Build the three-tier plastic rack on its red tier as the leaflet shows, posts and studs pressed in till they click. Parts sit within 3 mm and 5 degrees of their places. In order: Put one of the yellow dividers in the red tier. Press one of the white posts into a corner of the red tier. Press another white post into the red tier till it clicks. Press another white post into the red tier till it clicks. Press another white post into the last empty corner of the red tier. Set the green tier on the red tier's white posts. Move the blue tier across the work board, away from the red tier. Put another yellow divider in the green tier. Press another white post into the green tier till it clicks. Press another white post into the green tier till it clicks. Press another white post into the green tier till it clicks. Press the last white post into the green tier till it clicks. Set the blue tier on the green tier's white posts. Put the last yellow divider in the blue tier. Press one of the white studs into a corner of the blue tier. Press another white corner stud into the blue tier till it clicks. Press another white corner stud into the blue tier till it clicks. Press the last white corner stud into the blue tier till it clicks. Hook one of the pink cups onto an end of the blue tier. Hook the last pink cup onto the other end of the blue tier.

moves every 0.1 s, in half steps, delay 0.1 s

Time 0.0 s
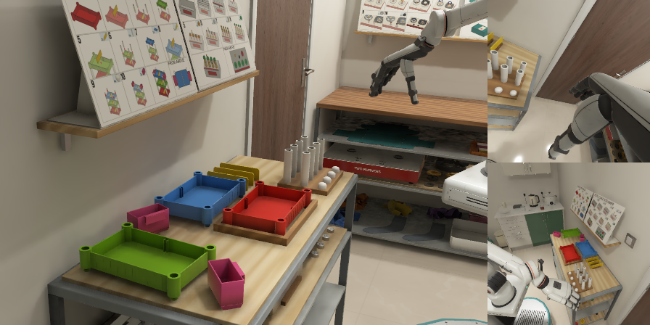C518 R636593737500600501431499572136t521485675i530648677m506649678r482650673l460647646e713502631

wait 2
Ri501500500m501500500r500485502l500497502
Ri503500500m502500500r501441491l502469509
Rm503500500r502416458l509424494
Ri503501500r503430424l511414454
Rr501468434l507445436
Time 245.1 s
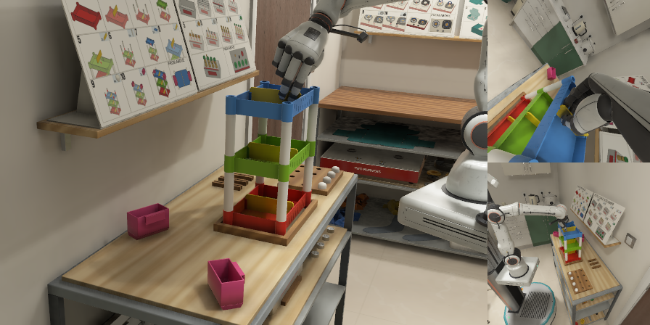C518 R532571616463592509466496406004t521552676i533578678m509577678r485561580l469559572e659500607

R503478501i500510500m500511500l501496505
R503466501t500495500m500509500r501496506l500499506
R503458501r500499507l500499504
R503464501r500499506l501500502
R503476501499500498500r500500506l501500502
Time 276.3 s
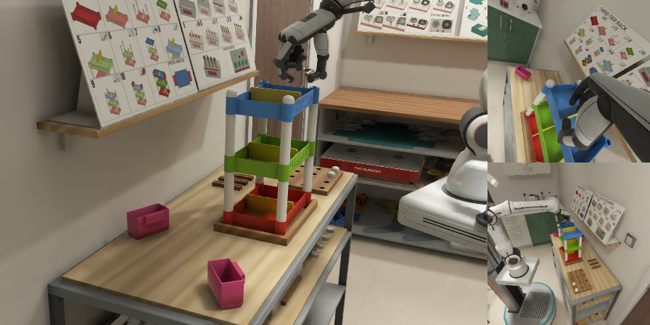C518 R539562615495600498407495463021t524536654i524597656m509562604r486557591l470555583e670500604

R538502605
R538506603
R538512603499502498500
R539518601
R538528599501500497500
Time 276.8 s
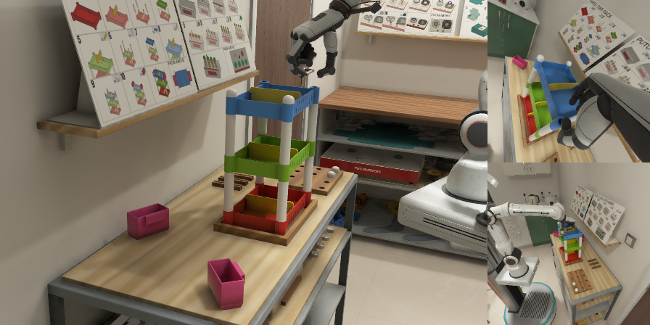C518 R550564642494600498407494463021t524536654i524597656m509562605r486557594l469556584e667500602

R538546591
R533562577
R532578565
R530588553
R528596548
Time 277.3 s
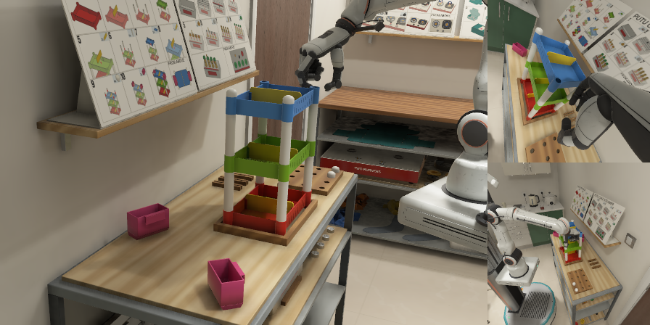C518 R559580664495600498407495463021t524536654i524597656m509562605r486557594l469556584e661500607

R527594546
R530594547
R531590549
R531590551
R531586551503500501500
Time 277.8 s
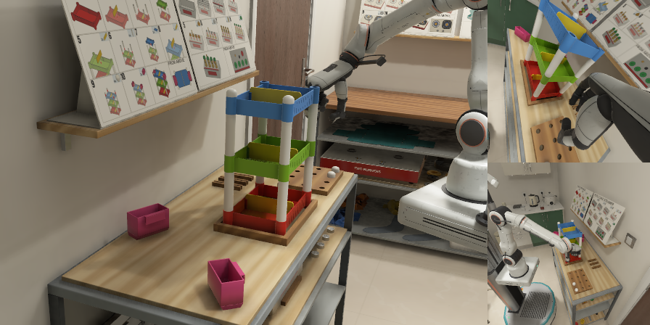C518 R567606677496600498407495463021t524536654i524597656m509562605r486557594l469556584e653501618

R532588553
R532588555
R532586555
R530584555
R529584552
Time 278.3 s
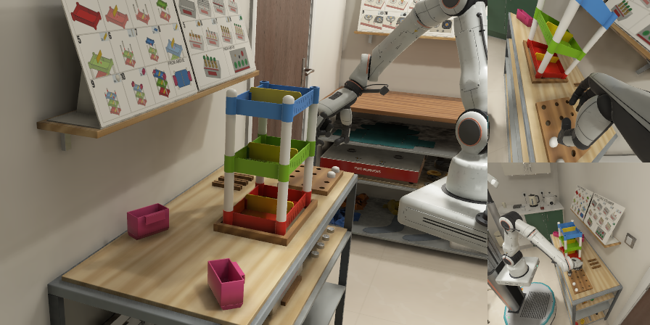C518 R575630692495600498407495463021t524536654i524597656m509562605r486557594l469556584e646506635

R528578548
R523566539
R518552530
R509538516
R504522505
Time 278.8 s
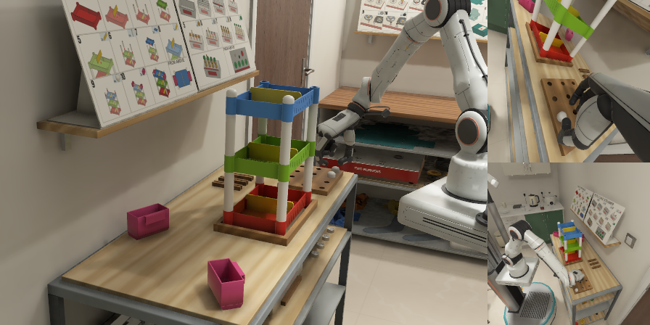C518 R581649703495600498407495463021t524536654i524597656m509562605r486557594l469556584e642516652

R502510499
hold
hold
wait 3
R499498498
R499498496
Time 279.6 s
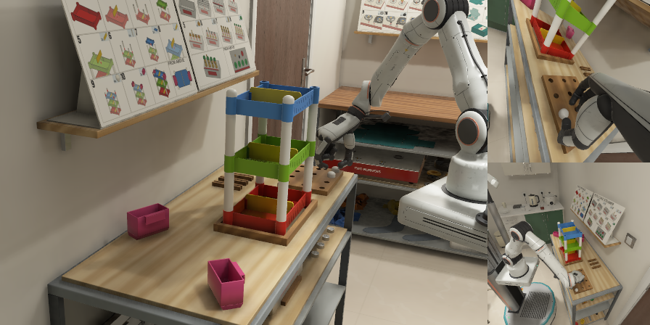C518 R581652704496600499407495463021t524536654i524597656m509562605r486557594l469556584e642517654

hold
hold
hold
R502506499
R502516499
R500524500
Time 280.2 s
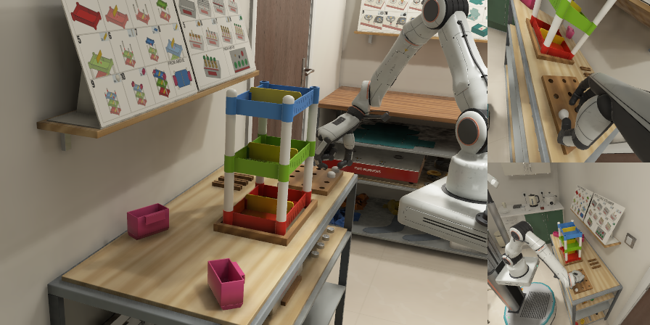C518 R581652703495600499407495463021t524536654i524597656m509562605r486557594l469556584e642517654

R500528500
R502522499500500500500
R501514497
R502506499
Rt500500501
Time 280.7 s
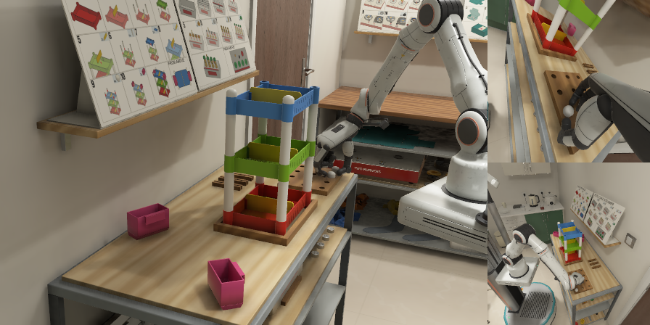C518 R581658704496600498407495463021t524536654i524597656m509562605r486557594l469556584e640520658

hold
R501500497
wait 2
Rt500502501i500497500
Rt500505500i500495500
hold
Ri501495500
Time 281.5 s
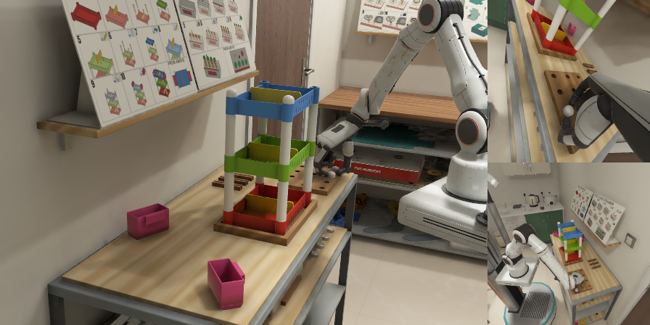C518 R581658704496600499407496463017t524539654i524593656m509562605r486557594l469556584e640520658

Rt501502500i501495500
Ri501495500
Rt501502501i500501500
Rt500503501
Rt500504501
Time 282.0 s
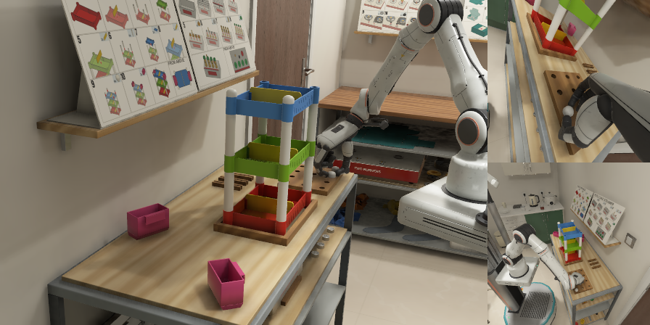C518 R581658704496600499407496463012t525543654i525590657m509562605r486557594l469556584e640520658

Rt500504500
R501502497t500502499i500496499
Rt501509496i502488495m500500497r500500497l501500497
Rt502516492i503481491m500499495r500500496l501501496
Rt502519491i503480490r500500496
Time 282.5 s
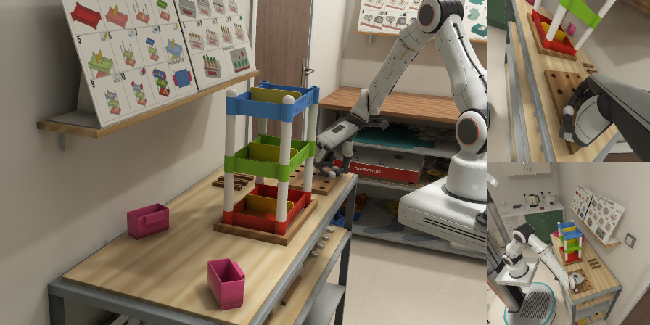C518 R581659704496600499407496463008t524546654i525589656m509562603r486557592l470556583e640520658

R501498497t502520492m500500495r500500496l501501496
R501486497m500500495r500500496
R501470497i504481491r500501496l501501497
R492452494t503519491m500500496r500501496l500501497
R481440485m500500496r500501496l500501497
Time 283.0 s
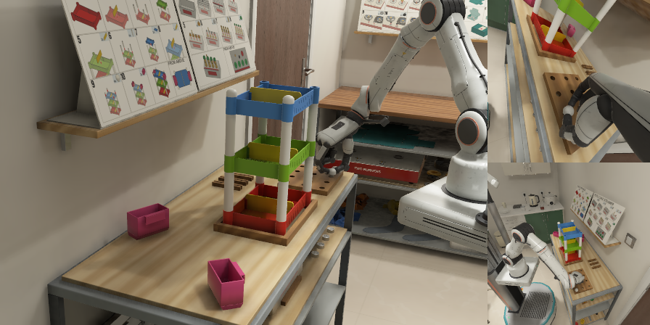C518 R581654703496600499407495463007t524546654i525589656m509561596r486558586l470557577e641519656

R467426477
R459414471m500501497r499501496l500501497
R457408470
R458406474
R462400481m500502498r500502499
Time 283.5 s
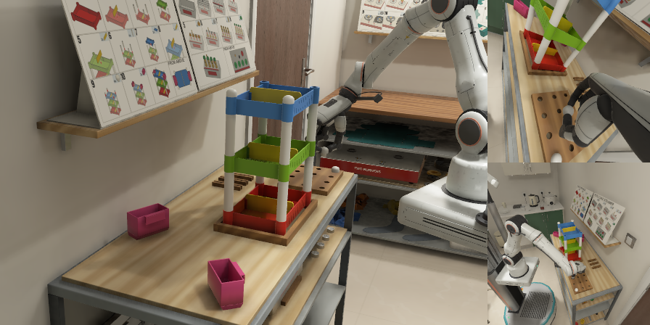C518 R571633697496600499407496463008t524546654i526589656m509562591r486559580l469559573e642510643

R466398486
R468400487
R467400488
R462404481
R455406472
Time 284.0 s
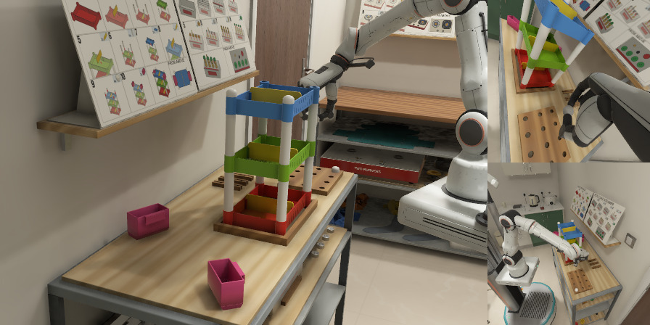C518 R561605693496600499407496463009t524546654i526589656m509564589r486560580l469559573e645505632

R450416462
R443420455
R442428449
R440432446
R437436441
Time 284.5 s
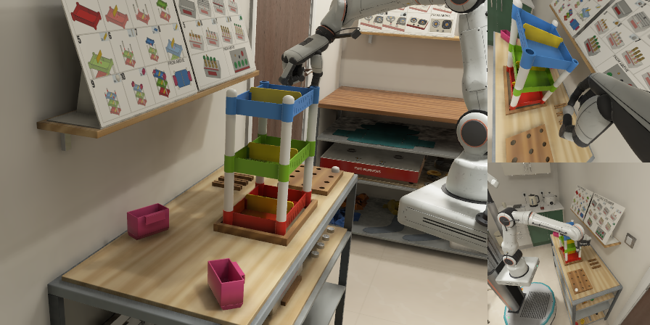C518 R545583681496600499407496463009t524546654i526589656m509564589r486560580l469559573e645504625

R437440441
R434442439
R436446439
R439452442
R447460448
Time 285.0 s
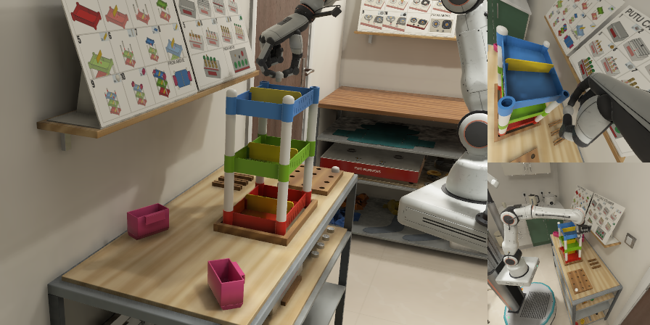C518 R527568665496600499407496463009t524546654i526589656m509564589r486560580l469559573e641504622

R460474460
R474488473
R487502485
R499512496
R504510499t504520491i502482492r499501499
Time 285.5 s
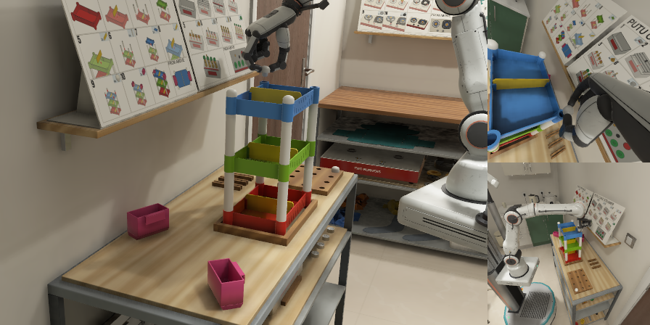C518 R518564657496600499407496463009t524546654i526589656m509564589r486560580l469559573e637505621

R504502501500500500500
hold
hold
hold
hold
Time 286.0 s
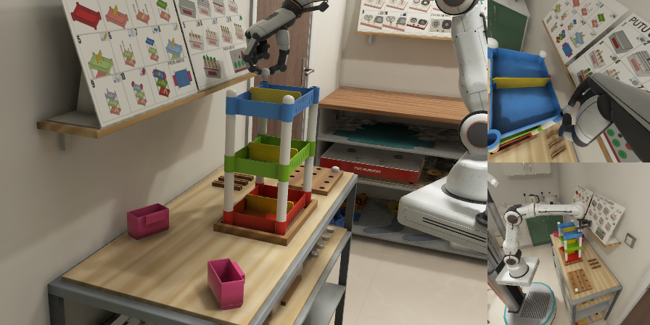C518 R518565657496600499407496463008t526546654i525589656m509564589r485561580l469559573e637505621

hold
R506498500
hold
hold
R503498501
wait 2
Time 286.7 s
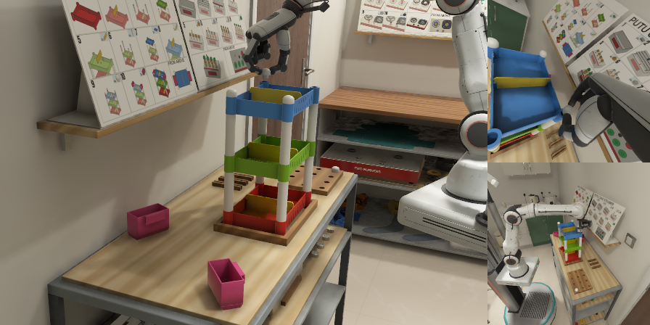C518 R518565657496600499407496463008t526546654i525589656m509564589r485561580l469559573e637505621

R502500499
R499504498
R499506498
R502506499
R504508501
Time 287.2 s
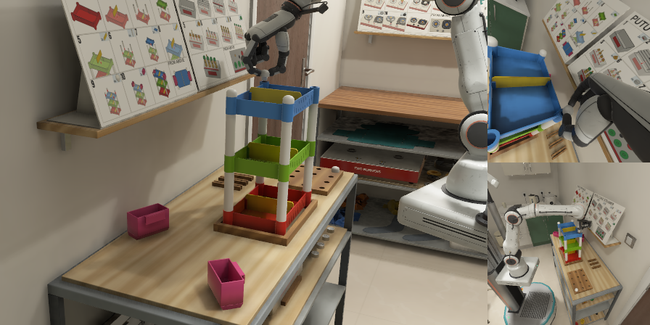C518 R517566657496600499407496463008t526546654i525589656m509564589r485561580l469559573e637505621

R504512501
hold
hold
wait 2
Rt501519490
hold
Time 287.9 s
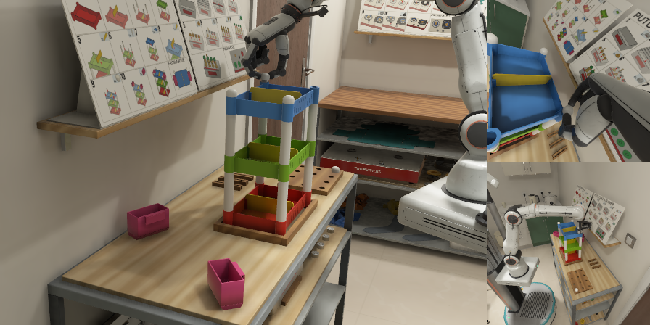C518 R518569657496600499407496463008t526546654i525589656m509564589r485561580l469559573e637505621

hold
R504504499
R504510499
R504516499
R504518501
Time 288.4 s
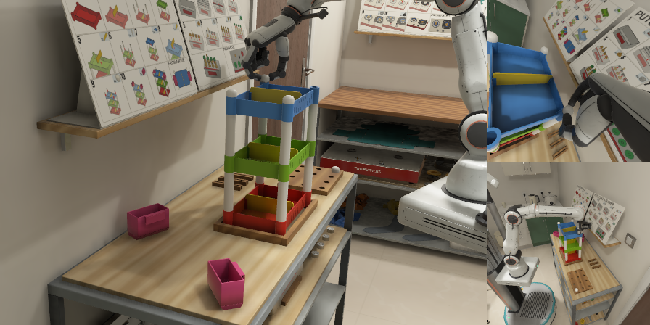C518 R518570657496600499407496463008t526547654i525589656m509564589r485561580l469559573e637505621

R504522501
R503524501
R503524501t501519493i503481491
R503520501
R503510501
R503500501
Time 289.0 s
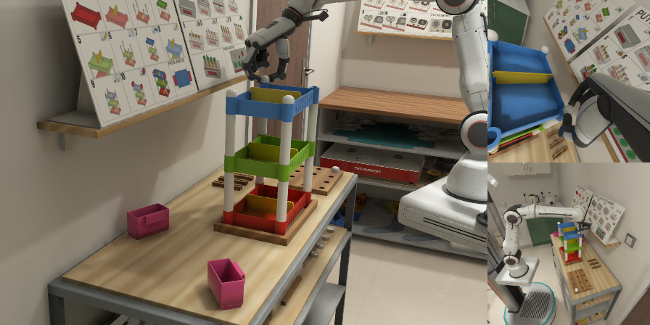C518 R518571657495600499407495463009t525546652i525589655m509564589r485561580l469559573e637505621

R503498501
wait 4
Rt501510496i502490496
R504498501t500499500i500499500l500500501
Ri500501500l500500501
R503494501t500498500i500501500l501500500
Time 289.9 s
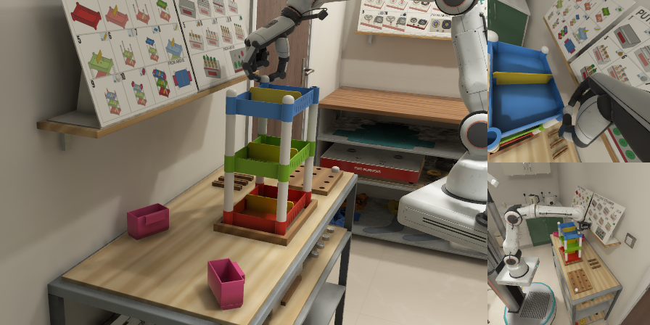C518 R518570657496600499407496463010t526545654i525590656m509564589r485561580l469559573e637505621

R503484501t500498500i500501500l501500500
R504472501t500498500i500502500
R511464509t499493501i499506500m500499506r500497504l501498503
R522468522i499505500m500499508r501496505l500499505
R542486545m500499508r500498509l501496506
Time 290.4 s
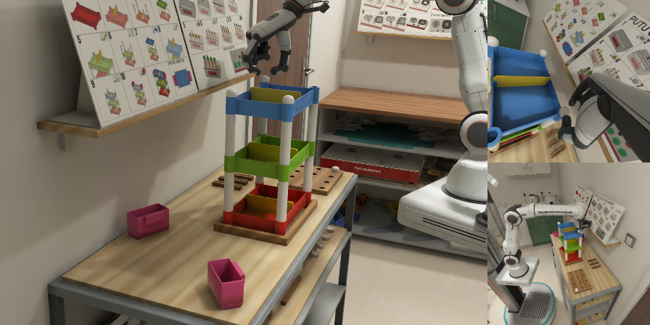C518 R519565658496600499407496463018t525540654i524595656m509563592r485559582l469558574e637505622

R559510565t499498500m499500508r500499506l501498507
R566538567m499499508
R566558561r500500503l500501504
R563572553m500500503r500500503l501500503
R559576546500500500500r500500503
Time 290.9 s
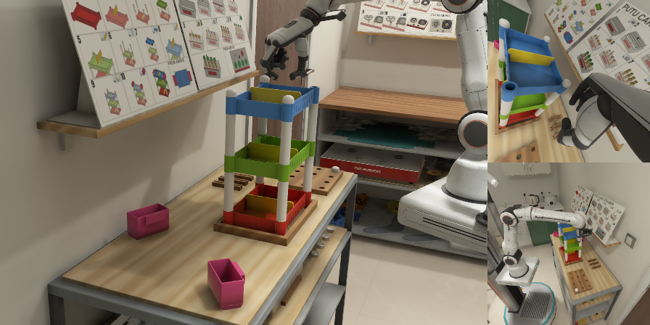C518 R534574675495600498407495463021t524536654i524597656m508562604r486557590l469556583e642504623

R558580542m500500501r500500503
R558582542
R556582543
R556582543
R556582543
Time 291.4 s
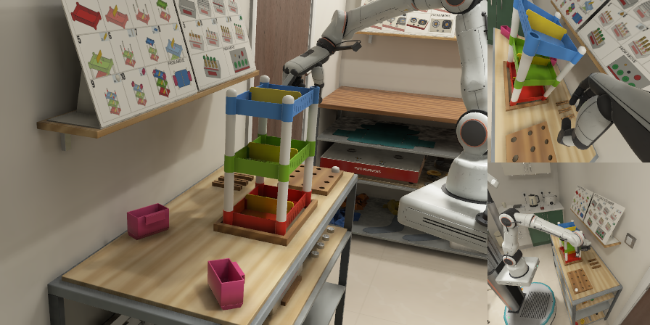C518 R550596687495600498407495463021t524536654i524597656m508562605r486557594l470555585e644505628

R558582542
R558578542
R558578544
R557576547
R557576547
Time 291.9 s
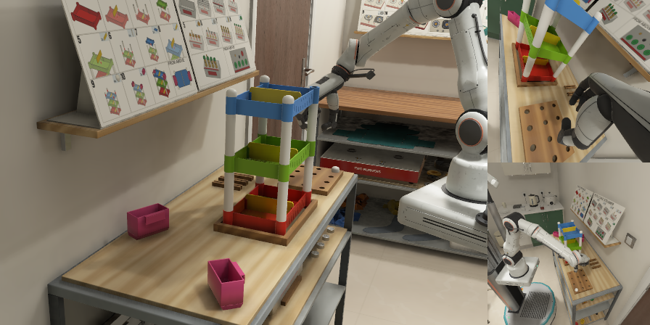C518 R565619699495600498407495463021t524536654i524597656m508562605r486557594l470555585e643508638

R560576548
R560576548
R557572545
R554572544
R543560535
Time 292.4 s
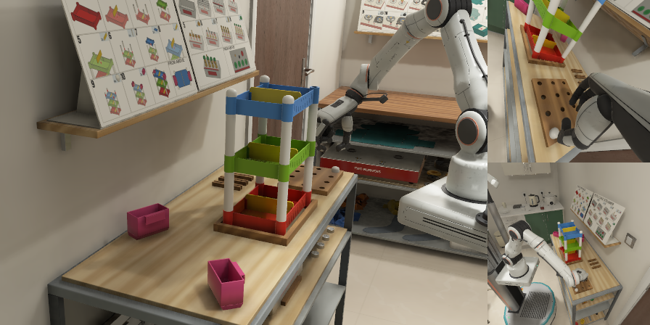C518 R581640712495600498407495463021t524536654i524597656m508562605r486557594l470555585e643516653

R532550527
R517536513
R507522502
R502510499
hold
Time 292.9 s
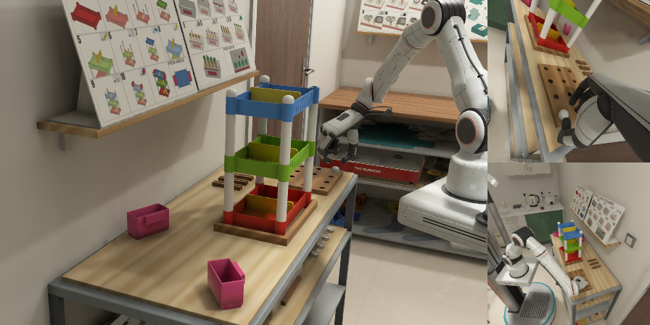C518 R587652717496600498407495463021t524536654i524597656m508562605r486557594l470555585e644522661

hold
R501498497
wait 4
R499498498
R499498496
hold
hold
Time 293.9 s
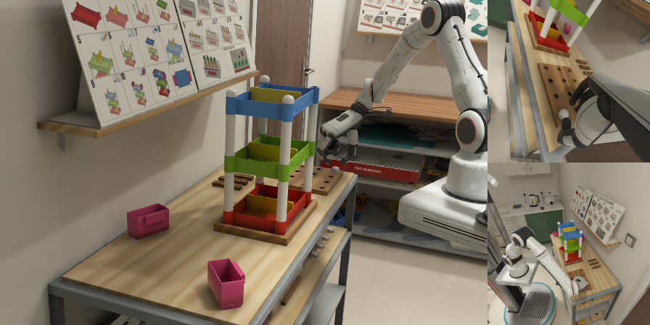C518 R587652717496600499407496463021t524536654i524597656m508562605r486557594l470555585e643522661

hold
R502512499
R503528501499500503500
R502532499
R502526499
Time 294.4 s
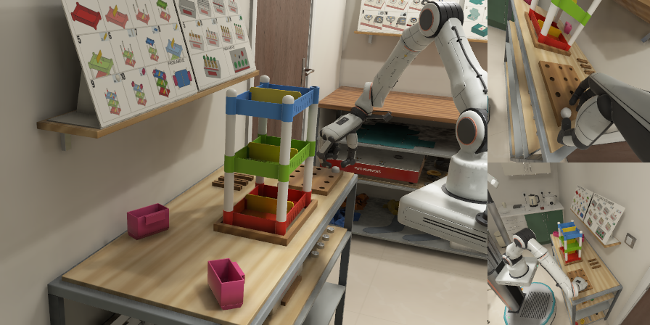C518 R587656717495600498407494463021t524536654i524597656m508562605r486557594l470555585e643524663

R501514497
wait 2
Rt500499501
hold
R501500497500500500500
Rt500499502
hold
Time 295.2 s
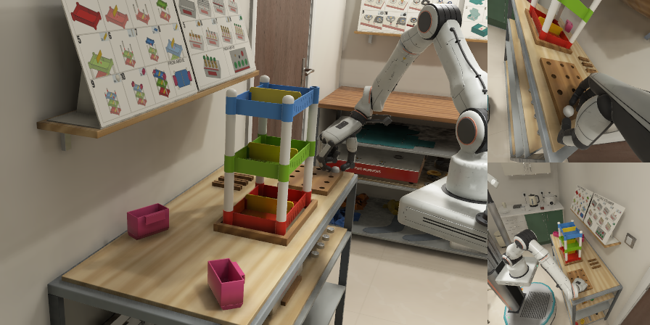C518 R587658717495600498407495463021t524537654i524597656m508562605r486557594l470555585e643525665

Rt500502501i500498500
Rt500505500i500496500
R501502497i500496500
Ri500495500
Ri501495500
Ri501495500
Rt500502501i500501500
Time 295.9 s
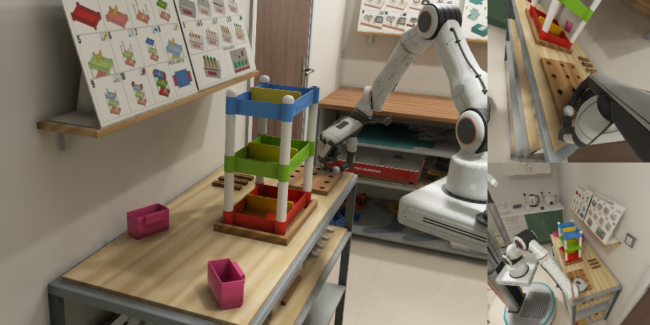C518 R587658717495600498407495463014t524541654i524592657m509561605r486557594l470555585e643525665

Rt500503501i499501500
hold
Rt501503500
Rt500503500
hold
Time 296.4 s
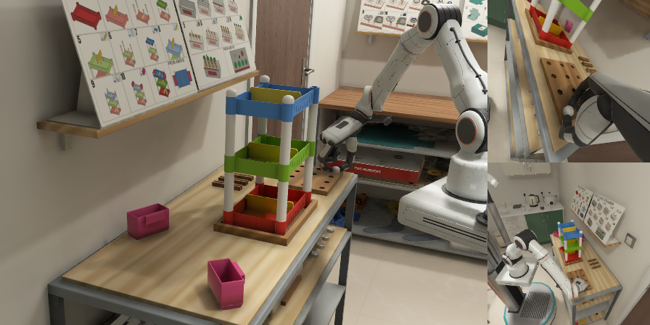C518 R587658717495600498407495463011t524544654i524592657m509562605r486557594l470555585e643525665

Rt501501499i501496498
Rt501509496i502488495m500500496r500500496l500501497
Rt502517492i503481491l501500496
Rt502519492i503481491m500500495r500500496l501501496
R501496497t502519492i503481491m500500495r500500496l501501496
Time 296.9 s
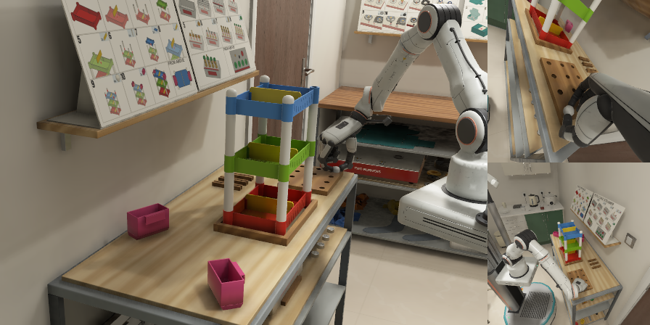C518 R587659717495600498407495463008t524546653i525589655m509562602r486557591l470556582e643525665

R502484499r500500496
R501466497m500500496r500501496l501501497
R500444494m500500496r500501496l500501497
R496428489
R491412478t503519491m501500496r500501496l500501497
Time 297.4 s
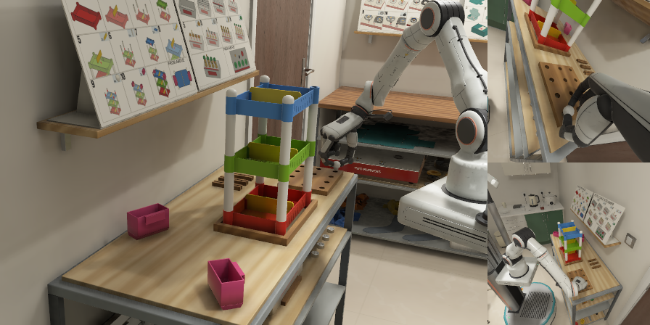C518 R587652717495600498407495463008t524546654i525589655m509562595r486558585l470557577e644522661

R485402467m501501496l500501497
R485396467
R486398471i503482492m500502498r499502498l500501498
R482400464
R478406450
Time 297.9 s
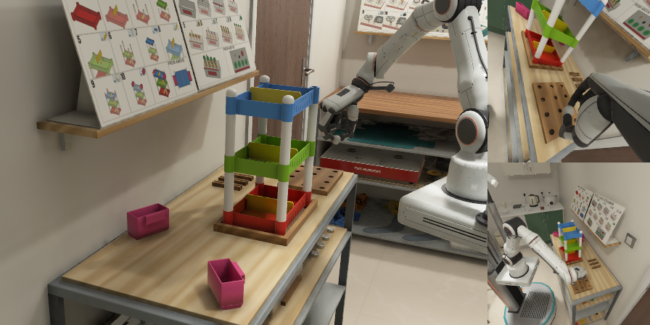C518 R584626710495600499407495463008t525546654i525589655m510563590r486559581l469559573e647510645

R474414439
R472422433
R471426430
R468426426
R467428424
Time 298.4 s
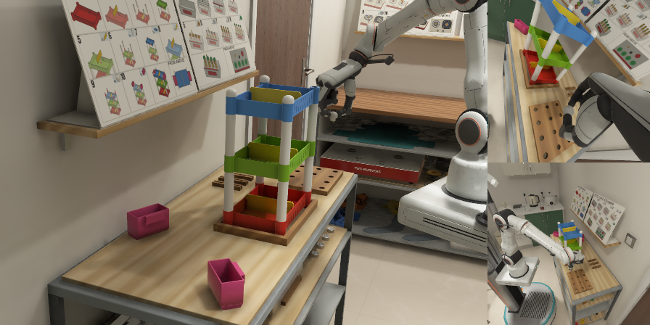C518 R576603693495600499407495463009t525546654i525589655m510564589r486560580l469559572e652503626

R467430424
R468432420
R468434422
R467434423
R466434421
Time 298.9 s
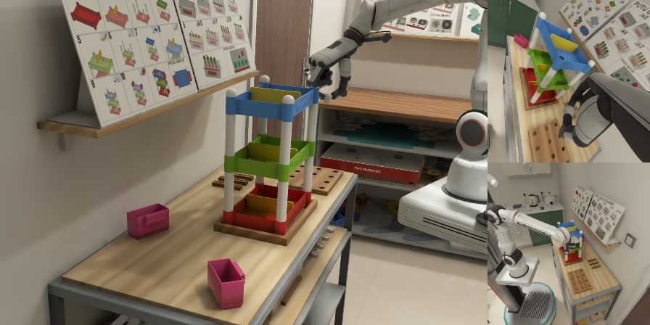C518 R566584672495600499407495463009t525546654i525589655m510564589r486560580l469559572e659500610

R468438420
R466440421
R468446426498500501500
R473454435
R480468450
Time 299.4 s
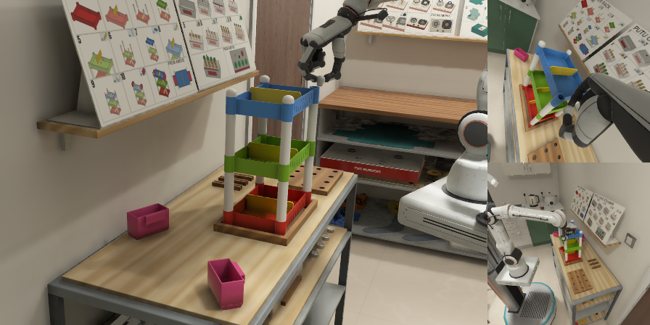C518 R557568651496600499407496463009t525546654i525589655m510564589r486560580l469559572e666500602

R487484466
R492500482
R498512494
hold
hold
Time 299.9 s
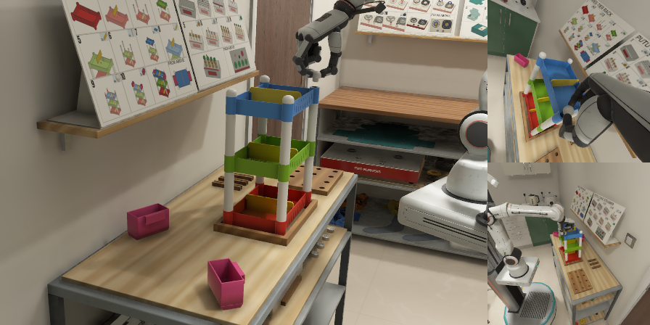C518 R553564642495600498407495463009t525546654i525589655m510564589r486560580l469559572e669500601

R503500501
R503500501
hold
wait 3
R503500501
R503500503
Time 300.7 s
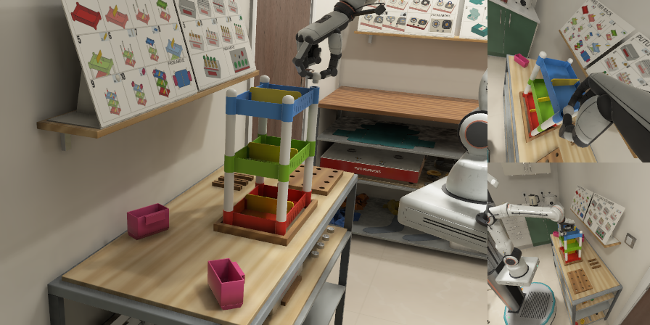C518 R553565642495600498407495463009t525546654i525589655m510564589r486560580l469559572e669500601

hold
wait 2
R500502500
R497508499
R499508498
R502506499
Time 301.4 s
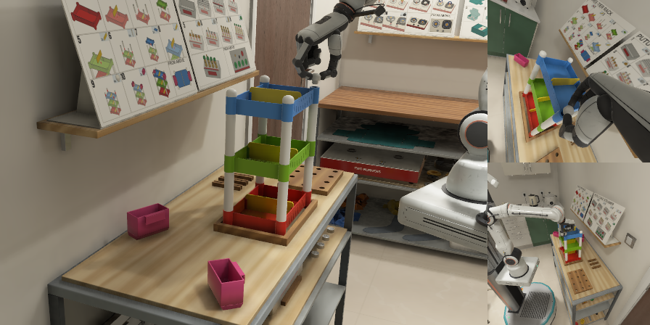C518 R552566643495600498407495463009t525546654i525589655m510564589r486560580l469559572e668500601

R502508499500500500500
R503512501
R503510501
hold
hold
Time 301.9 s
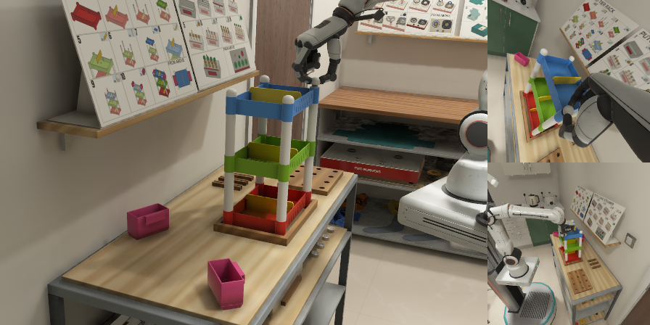C518 R552569642495600498407495463009t525546654i525589655m510564589r486560580l469559572e668500602

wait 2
R503504501
R503510501
R501516502
R501520502
R502522499
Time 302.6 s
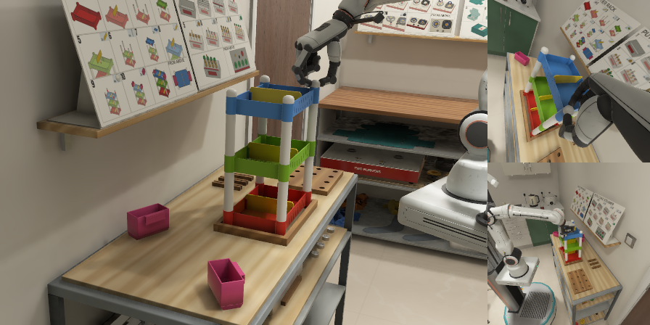C518 R552571642495600498407495463009t525546653i525589655m510564589r486560580l469559572e668500602

R502526499
hold
R503522501
R503510501
R501500502
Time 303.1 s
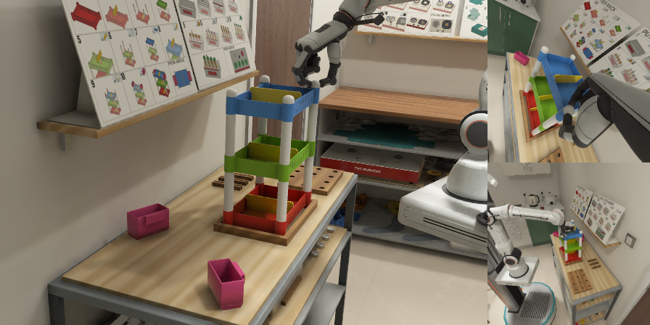C518 R552571642495600498407495463009t525546652i525589655m510564589r486560580l469559572e668500602

R501500502
hold
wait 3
R503500501t501510496i502490496
Rt500500499i500499500
R503498501t500499500i500501500
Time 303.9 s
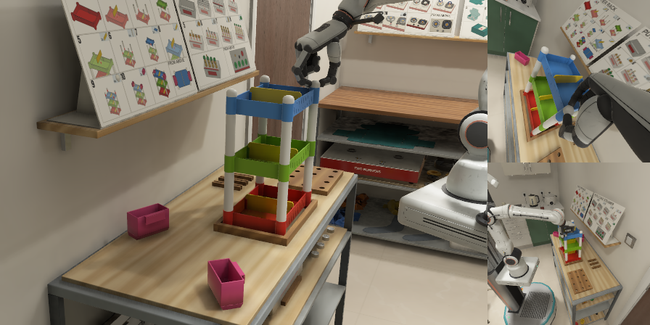C518 R552571642496600498407495463010t525546653i525589655m510564589r486560580l469559572e668500602

R503496501t500498500i500501500
R503484501t500498500i500501499
R501468502t500497500i500502499
R501448502t499494501i499506500m500499506r500500504l501498504
R502438499t499494501i499505501m500499508r500498505l500498504
R502448499m499500508r500496506l501497508
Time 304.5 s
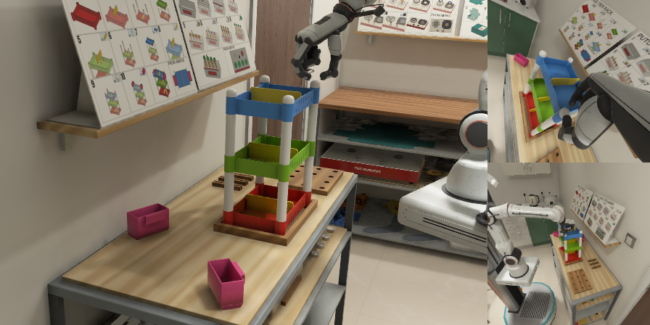C518 R552564643495600498407495463016t525541653i525593655m509564591r486560581l469559573e668500602

R502468499i500501501m499500508r500498507l500499505
R501484502t500499501m500499507r500499506l501500504
Rm500499506r500501505l501500502
Rr500500503l501500502
Rr500500503l500500502
